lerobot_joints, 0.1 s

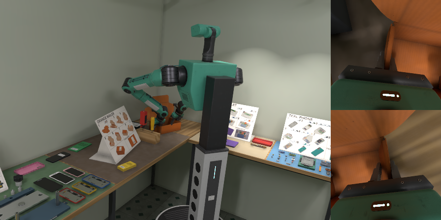R joints 70 24 -113 88 39 -47 75, 618 -72 40, 44 15 -88, 31 -95 0, 27. L joints 71 25 -122 98 32 -67 120, 549 133 23, 47 15 -87, 31 -95 0, 9. Torso joints 841. Base. Camera -1492 965 801, 88 -40 -26, -39 -92 7
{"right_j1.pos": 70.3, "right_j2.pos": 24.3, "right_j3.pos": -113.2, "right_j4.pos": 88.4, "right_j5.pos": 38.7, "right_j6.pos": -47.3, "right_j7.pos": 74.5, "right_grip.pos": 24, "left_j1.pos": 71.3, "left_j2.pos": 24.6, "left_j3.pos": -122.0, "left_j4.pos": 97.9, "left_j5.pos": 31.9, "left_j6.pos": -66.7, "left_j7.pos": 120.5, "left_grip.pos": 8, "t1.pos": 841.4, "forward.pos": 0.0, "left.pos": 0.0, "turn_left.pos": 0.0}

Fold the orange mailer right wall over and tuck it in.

{"right_j1.pos": 69.3, "right_j2.pos": 25.3, "right_j3.pos": -112.8, "right_j4.pos": 87.6, "right_j5.pos": 35.8, "right_j6.pos": -45.1, "right_j7.pos": 75.2, "right_grip.pos": 12, "left_j1.pos": 69.9, "left_j2.pos": 23.9, "left_j3.pos": -122.6, "left_j4.pos": 96.1, "left_j5.pos": 30.3, "left_j6.pos": -65.9, "left_j7.pos": 121.2, "left_grip.pos": 0, "t1.pos": 839.8, "forward.pos": 0.0, "left.pos": 0.2, "turn_left.pos": 0.0}
